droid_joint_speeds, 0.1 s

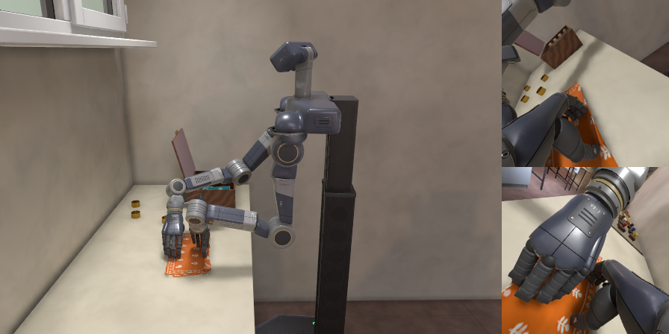R joints -17 50 -38 41 63 -67 -67, 479 162 815, 0 1 -100, -17 99 1, 70, tips 15 4 124, 21 89 126, 4 89 125, -13 90 121, -27 88 109. L joints 5 6 6 97 38 -101 -83, 382 148 815, 0 -1 -100, -17 99 -1, 60, tips 15 -9 124, 21 -84 125, 4 -84 125, -12 -85 122, -27 -86 109. Torso joints 615. Base. Camera 67 1428 1542, 10 -95 -29, -99 -11 0

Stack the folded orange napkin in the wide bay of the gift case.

[0.00, 0.00, 0.00, 0.00, 0.00, 0.00, 0.00, 0.36, 0.000, 0.022, -0.001, 0.000, -0.021, 0.000, 0.000, -0.030, -0.001, 0.000, -0.026, 0.000, -0.001, -0.027, 0.006, 0.00, 0.00, 0.00, 0.00, 0.00, 0.00, 0.00, 0.48, 0.000, -0.028, -0.001, 0.000, 0.026, 0.000, 0.000, 0.030, -0.001, 0.000, 0.026, 0.000, 0.000, 0.020, 0.000, 0.000, 0.000, 0.000, 0.00]
